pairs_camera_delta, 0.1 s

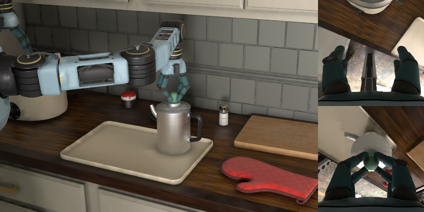R 47 -33 1631, 2 93 37, 97 -11 23, 11, tips 19 -13 131, 19 14 130, -19 14 130, -19 -13 130. L -520 -195 1699, 3 93 37, 100 -1 -5, 112, tips 19 66 131, 19 -66 131, -19 -66 131, -19 66 131. Camera 773, -3 -93 -37

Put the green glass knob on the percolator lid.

R: position x=+0 y=+1 z=+1 rotation rx=+0.9 ry=+31.3 rz=+12.6 grip=-11 thumb thumb_x=-2 thumb_y=+7 thumb_z=-2 index index_x=+2 index_y=-11 index_z=-4 middle middle_x=+2 middle_y=-11 middle_z=-5 ring ring_x=+2 ring_y=+10 ring_z=-4 | L: position x=+0 y=+0 z=+0 rotation rx=+0.1 ry=+0.0 rz=-0.1
